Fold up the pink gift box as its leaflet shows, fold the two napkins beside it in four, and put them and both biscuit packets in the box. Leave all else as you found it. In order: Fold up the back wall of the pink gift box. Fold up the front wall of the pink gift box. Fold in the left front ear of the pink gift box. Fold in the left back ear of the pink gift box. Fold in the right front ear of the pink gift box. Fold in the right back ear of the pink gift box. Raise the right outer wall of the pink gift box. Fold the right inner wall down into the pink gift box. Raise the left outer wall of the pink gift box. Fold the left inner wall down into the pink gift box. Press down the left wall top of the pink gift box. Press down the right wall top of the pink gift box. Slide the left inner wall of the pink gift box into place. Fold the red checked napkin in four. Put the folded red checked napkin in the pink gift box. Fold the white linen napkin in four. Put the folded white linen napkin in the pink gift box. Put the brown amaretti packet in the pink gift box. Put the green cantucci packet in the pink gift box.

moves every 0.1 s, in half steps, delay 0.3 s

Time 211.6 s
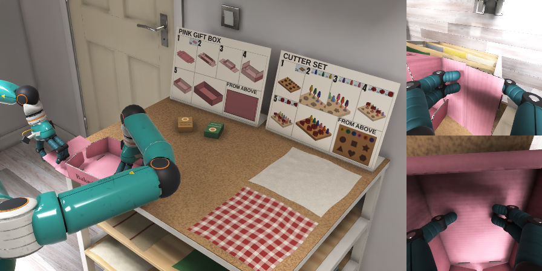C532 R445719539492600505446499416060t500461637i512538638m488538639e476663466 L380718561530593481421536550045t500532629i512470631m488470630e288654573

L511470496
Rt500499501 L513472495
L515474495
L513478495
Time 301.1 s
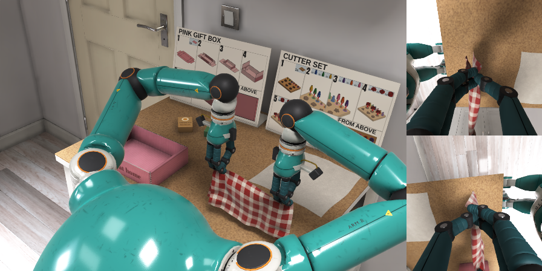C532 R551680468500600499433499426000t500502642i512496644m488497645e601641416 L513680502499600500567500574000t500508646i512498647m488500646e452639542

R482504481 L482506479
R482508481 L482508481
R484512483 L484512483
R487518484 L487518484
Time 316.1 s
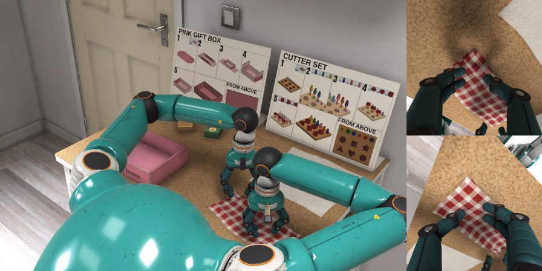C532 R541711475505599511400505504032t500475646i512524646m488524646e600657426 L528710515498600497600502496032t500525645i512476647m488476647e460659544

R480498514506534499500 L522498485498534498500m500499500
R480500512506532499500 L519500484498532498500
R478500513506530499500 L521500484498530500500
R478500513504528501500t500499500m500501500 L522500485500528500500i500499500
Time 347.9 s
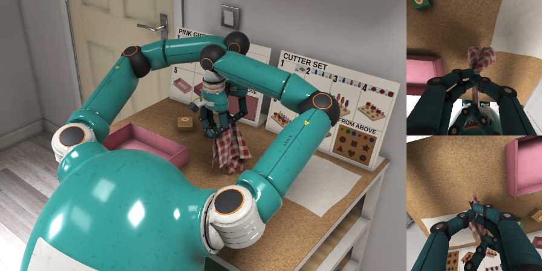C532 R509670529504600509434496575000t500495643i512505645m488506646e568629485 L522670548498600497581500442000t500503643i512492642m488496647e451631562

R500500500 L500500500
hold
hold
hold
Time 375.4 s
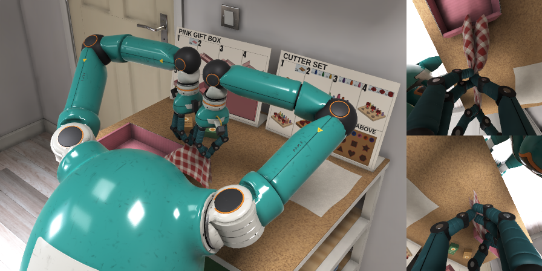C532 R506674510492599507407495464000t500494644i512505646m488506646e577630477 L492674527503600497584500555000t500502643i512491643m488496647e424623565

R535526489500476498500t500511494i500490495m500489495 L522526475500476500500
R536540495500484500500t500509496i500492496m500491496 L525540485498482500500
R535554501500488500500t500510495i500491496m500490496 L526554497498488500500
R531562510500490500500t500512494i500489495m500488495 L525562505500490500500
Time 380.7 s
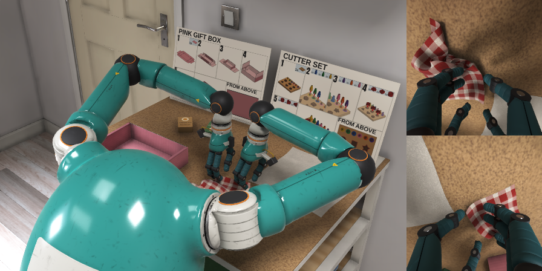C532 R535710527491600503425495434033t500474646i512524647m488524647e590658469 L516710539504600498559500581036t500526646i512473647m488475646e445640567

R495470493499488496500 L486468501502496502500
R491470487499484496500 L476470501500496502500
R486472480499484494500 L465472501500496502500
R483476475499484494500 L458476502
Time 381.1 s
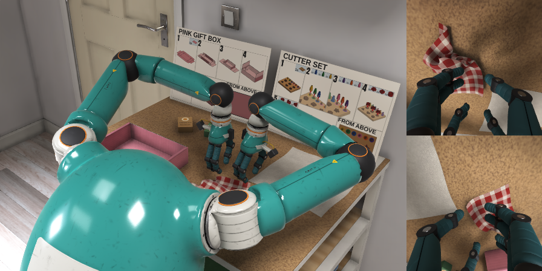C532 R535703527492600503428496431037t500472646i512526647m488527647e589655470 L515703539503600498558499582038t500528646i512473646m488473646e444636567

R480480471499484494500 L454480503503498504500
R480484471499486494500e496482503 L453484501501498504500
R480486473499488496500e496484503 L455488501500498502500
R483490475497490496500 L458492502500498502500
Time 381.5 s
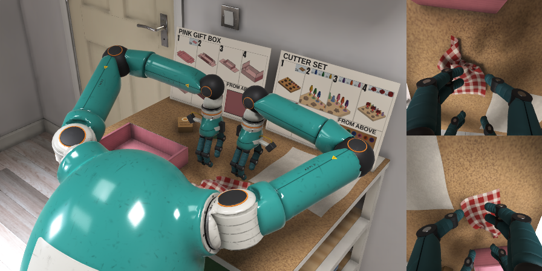C532 R532697522496600502437499423037t500472646i512527647m488527647e588651471 L507697539502600499556499583038t500528646i512473646m488473646e437633567

R485494476497492496500 L464496501500498502500
R488496480500494498500 L468498502500498502500
R491496485500496500500 L478498502
R497498495500498500500
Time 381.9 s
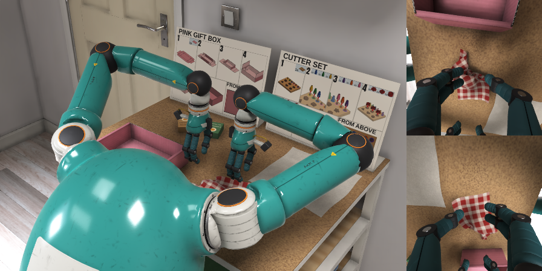C532 R528695516500600501444500417037t500472646i512527647m488527647e587648471 L497695539501600500554500584038t500528646i512473646m488473646e428630568

hold
L500500500
hold
L500500500
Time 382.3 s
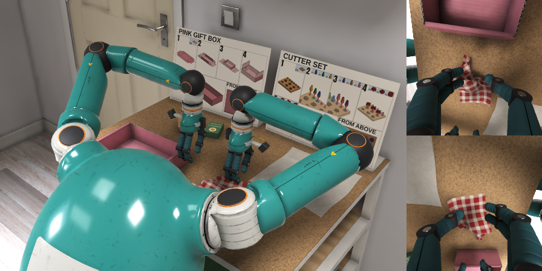C532 R526694514500600501446501416037t500472646i512527647m488527647e587648471 L493694540500600500554500584038t500528646i512473646m488473646e424630568

R502500500 L504500499 B499502500
R506500501 L506500499 B498503499
R508500500 L508500500500498500500 B497505498
R513500502500498500500 L512500500 B497506498
R515500501 L515500501 B496507498
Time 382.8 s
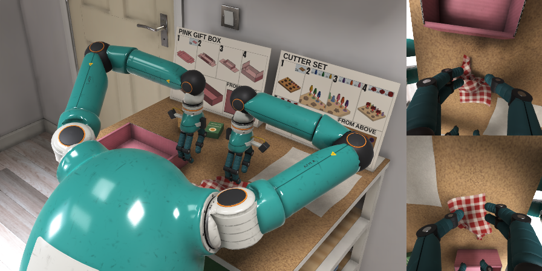C532 R526694514500600501446501416037t500472646i512527647m488527647e587648471 L493694540500600500554500584038t500528646i512473646m488473646e424630568

R517500503 L515500501 B495509497
R519500502 L516500501500498500500 B495510496
R521500502500498500500 L518500500 B494511496
R525500501 L522502500 B493512496
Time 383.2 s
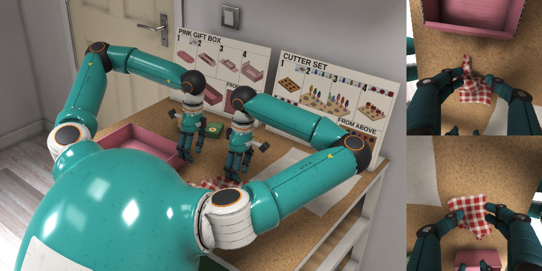C532 R527694514500600501446501416037t500472646i512527647m488527647e585648469 L494694540500600500554500584038t500528646i512473646m488473646e424630568

R525500501500498500500 L524500499500498500500e521496494 B493513496
R525500501500498498500e507496484 L522498500e523494491 B493514496
R527500503500498498500 L525500501 B493514496
R527498503500498500500 L527500501500498500500 B492514495
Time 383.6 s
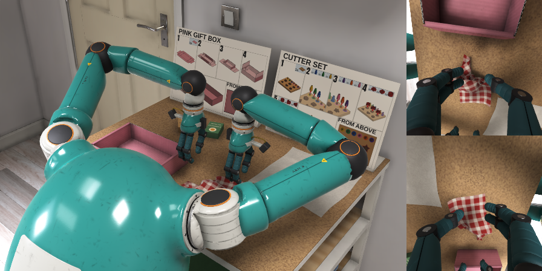C532 R527694514500600501446500416037t500472646i512527647m488527647e582649465 L494695539500600500554500584038t500528646i512473646m488473646e425631569

R527500503 L527500501 B492514495
R527500501500498500500 L526500499502498498500 B492514495
R527500503 L524500499502498498500 B492514495
R527502503500498500500 L523500502500498500500 B493514496
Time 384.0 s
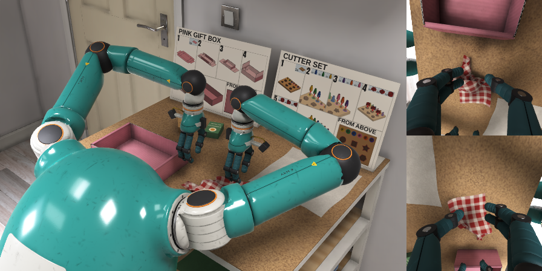C532 R526694514500600500446500416037t500472646i512527647m488527647e577648460 L493695540499600500554500584038t500528646i512473646m488473646e424630568

R525500501 L525500501 B493513496
R525500501500498500500 L523500502500498500500 B493512496
R523500502 L520500500 B494511496
R521500502 L520500498 B494511496
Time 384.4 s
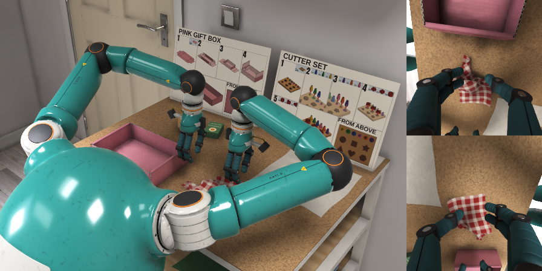C532 R526694514500600500446500416037t500472646i512527647m488527647e571649456 L493694540500600500554500584038t500528646i512473646m488473646e424631568

R517500503500498500500 L516502501500498500500 B495510497
R515500501 L515500501 B496508497
R515500501 L512500500 B496507498
R512502500 L510500500 B497505498
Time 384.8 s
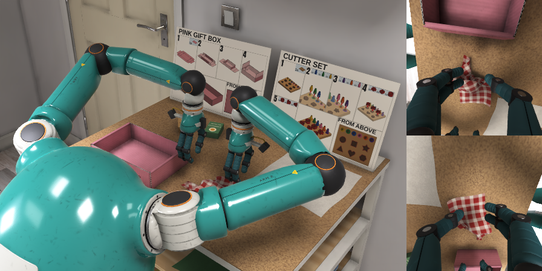C532 R526694514500600500446500416037t500472646i512527647m488527647e567650452 L493695539500600500554500584038t500528646i512473646m488473646e424631567

R506500501 L506500499 B498504499
R504500501 L504500499
hold
L502500502
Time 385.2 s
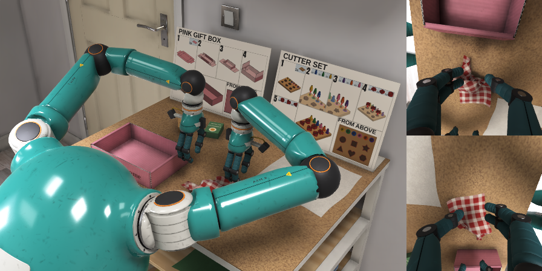C532 R526694514500600500446500416037t500472646i512527647m488527647e564650450 L493694540500600500554500584038t500528646i512473646m488473646e423631567

hold
hold
hold
R498506500 L495506497
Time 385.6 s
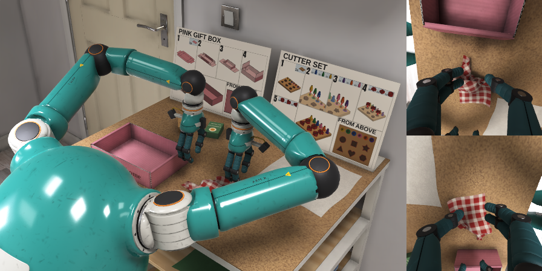C532 R526694514500600500446500416037t500472646i512527647m488527647e563650450 L493694540500600500554500584038t500528646i512473646m488473646e423632567

R494514501t500501500i500499500m500499500 L490512492
R492520500 L488518490
R492524500 L487522488i500501500
R492530500t500501500i500499500m500498500 L485528487
R492534502m500499500 L483532487t500499500
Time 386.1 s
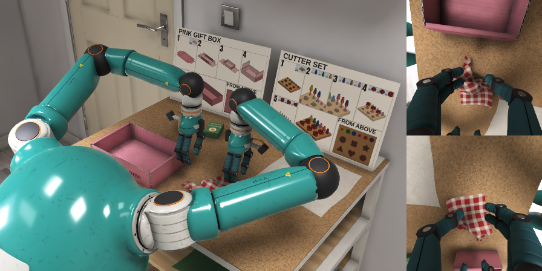C532 R525696514500600500446500416037t500473646i512526647m488527647e563651451 L492696539500600500554500584038t500528646i512473646m488473646e423632567

R492536502500498500500t500505499i500497499m500496499 L486534491m500501500
R494538499t500501500i500499500m500499500 L491536494
R498538498i500499500 L495536495
R500536500 L500536498
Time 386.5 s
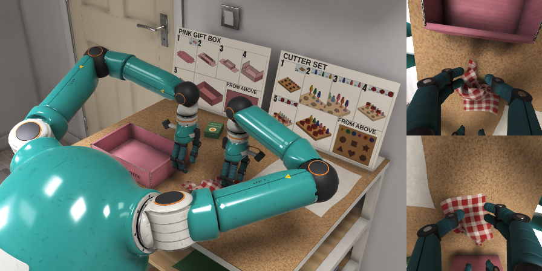C532 R524703514500600500446500416035t500474646i512525647m488525647e563653451 L489702536500600500554500584037t500528646i512474646m488473646e422634568

R500530500 L500532500
R500526500 L500528500
R500522500 L500522500
R500518500 L500518500
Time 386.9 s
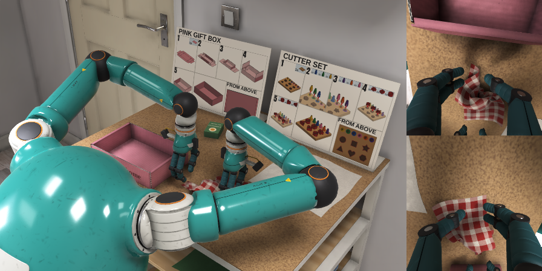C532 R523711514500600500446500416032t500475646i512524646m488524647e564658451 L488710535500600500554500584036t500527646i512474646m488474646e423638570

R500510500 L500512500
hold
hold
hold
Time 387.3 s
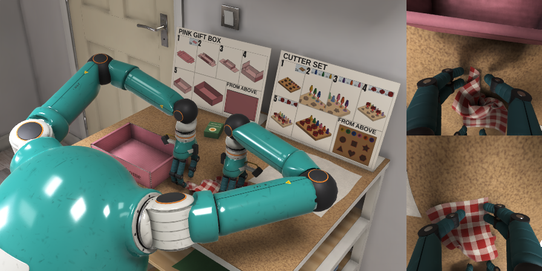C532 R523715514500600500446500416032t500475646i512524646m488524647e564660451 L488715535500600500554500584036t500527646i512474646m488474646e423640570

R500504500 L500504500
R500512500 L502512498
R500516500 L502516498
R500516500 L502516500
R500514502 L502514500
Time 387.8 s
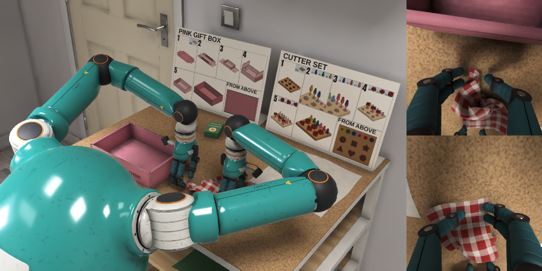C532 R523716514500600500446500416032t500475646i512524646m488524647e564660451 L488716535500600500554500584036t500527646i512474646m488474646e424641570

R500512500 L502512498
hold
Rm500499500
R500508500 L502506500
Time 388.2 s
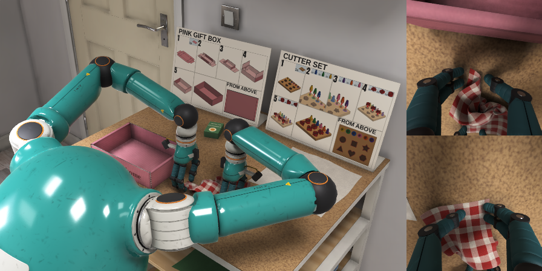C532 R523718515500600501446501416032t500475645i512524646m488525647e564662451 L488718535500600501554499584036t500527645i512474646m488474646e425643570

R500506500 Lm500499500
hold
Lm500499501
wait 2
Rt500504500i500495500m500495500 Lt500495500i500504500m500504500
L502504498
Rt500505500 Li500505500m500505500
R502504500t500505500i500495500m500495500 Lt500494500i500504500m500505500
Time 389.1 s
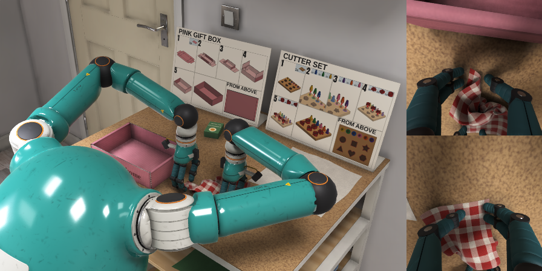C532 R523718514500600501446501416032t500475645i512524646m488524646e564662451 L488718535500600501554500584036t500527645i512474646m488474646e425643570

Rt500505500i500495500m500495500 Li500504500m500505500
R500506500t500505500i500495500m500495500 Lt500494500i500504500m500505500
Rt500505500i500495500m500495500 Lt500493499i500504500m500505500
Rt500505500i500495500m500495500 Lt500493499i500504500m500505500
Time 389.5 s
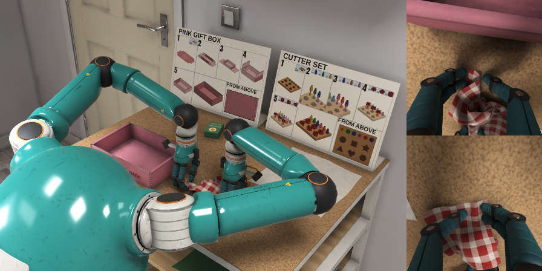C532 R523718515500600501446501416022t500480645i512518647m488520647e564662451 L489718535500600501553499585028t500524646i512479646m488479647e425643570

Rt500505500i500495500m500495500 Lt500493499i500504500m500505500
Rt500505500i500495500m500495500 Lt500493499i500504500m500505500
R502504498t500505500i500495500m500494500 Lt500493499i500504500m500505500
Rt500505500i500495500m500495500 Lt500493499i500505500m500505500
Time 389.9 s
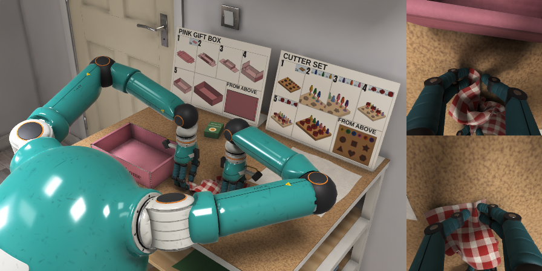C532 R523718515500600501446501416013t500484646i512513647m488516647e564662451 L489718535501600501553499585020t500521646i512484646m488484647e425642570

R500506498t500505500i500495500m500494500 Lt500493499i500505500m500505500
Rt500506500i500494500m500494500 Lt500493499i500505500m500505500
R500506498t500503500i500494500m500494500 Lt500493499i500505500m500505500
R500506498t500501499i500494499m500494499 Lt500493499i500505500m500505500
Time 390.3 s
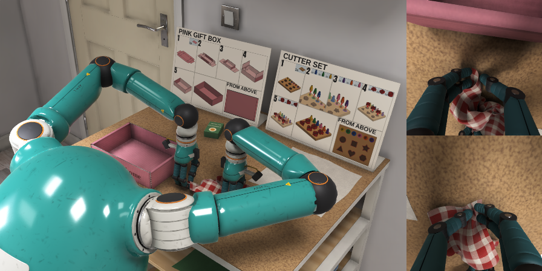C532 R523718515500600501446501416003t500489646i512507647m488510647e564662451 L489718535501600501554499584012t500518646i512489646m488490647e425642570

R500506498i500496499m500493499 Lt500493499i500505500m500506500
Rt500509496i500493496m500494497 Lt500493500i500505500m500505500
Rt500519492i500486493m500488494 Lt500493499i500505500
Rt500528485i500479488m500482489 Lt500492499
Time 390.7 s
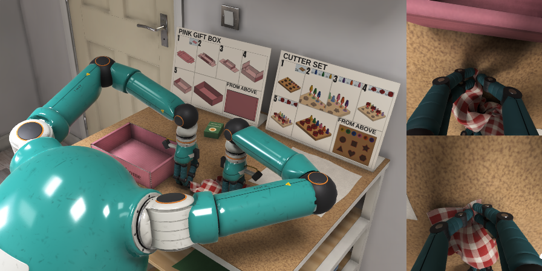C532 R523718515500600501446501416000t500489647i512505648m488506648e564662451 L489718535501600501554499584003t500514646i512494647m488496647e425642570

Rt500528484i500478488m500481489 Lt500491498
L497506496
Lt500490498
L497506496t500490496i500506497m500506497
Lt500480490i500514493m500514493
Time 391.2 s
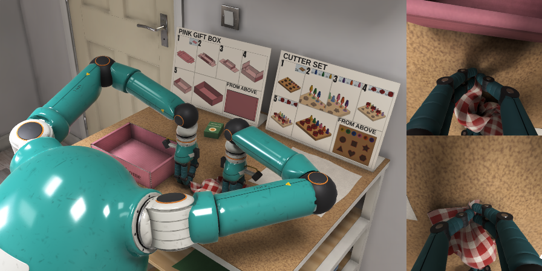C532 R523718515500600501446501416000t500491646i512503647m488504646e564662451 L489718535501600501554499584000t500512648i512497648m488497648e425642570

L497504496t500472483i500520488m500521488
R500506498 L498504498t500472482i500520488m500522487
Lt500475485
L500504500t500477486i500516491
hold
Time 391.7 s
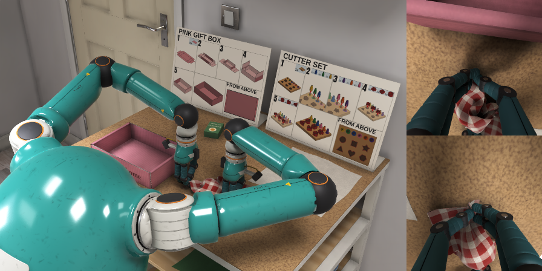C532 R523718515500600501446501416000t500491646i512503647m488504646e564662451 L489718535500600501554499584000t500506645i512503645m488499647e425642570

L500504500
hold
hold
L500506500
hold
hold
hold
L500504500
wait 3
L500506500
hold
hold
R500498500 L500498500
R500488500 L500490500
R500478500 L500478500
R500470500 L500470500
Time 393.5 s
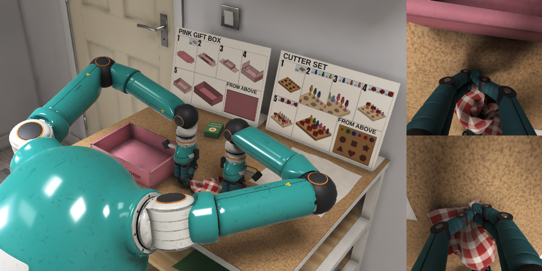C532 R523718515500600501446501416000t500491646i512503647m488504646e564662451 L489718535500600500554500584000t500504644i512504645m488500646e425643570

R500468500 L500468500
R500470500 L500468500
R500476500 L500474502
R500482502 L502480502
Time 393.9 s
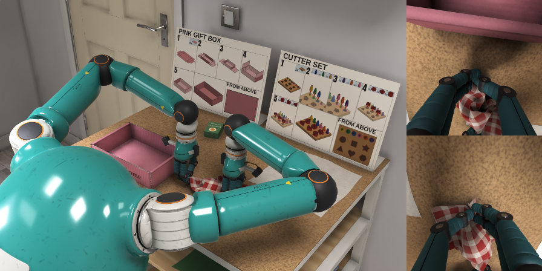C532 R523714515500600500446500416000t500492646i512503647m488504646e564660452 L489714535500600500554500584000t500504644i512504645m488500646e424641570

R500490502 L502490500
Ri500479488
hold
hold
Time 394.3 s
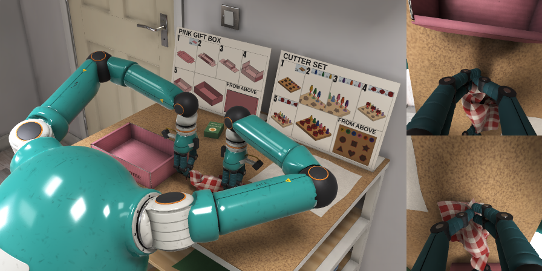C532 R523708515500600500446500416000t500492646i512503647m488504646e564658452 L489708535500600500554500584000t500504644i512504645m488500646e423638569

hold
R502492498 L500490500
R505482495 L500480500
R507476495 L500472500
R505474495 L500472498
R505472495 L500470498
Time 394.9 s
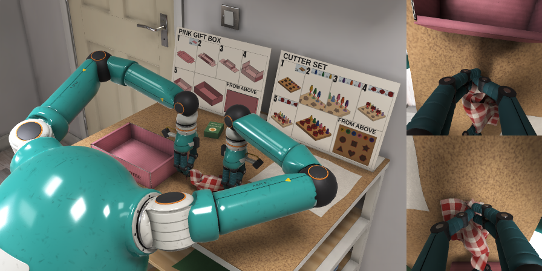C532 R523707515500600500446500416000t500492646i512503647m488504646e564657452 L489707535500600500554500584000t500504644i512504645m488500646e423638569

R507472493 L500468498
R506468491 L500464498
R506462491 L500460498
R504460489 L499456496
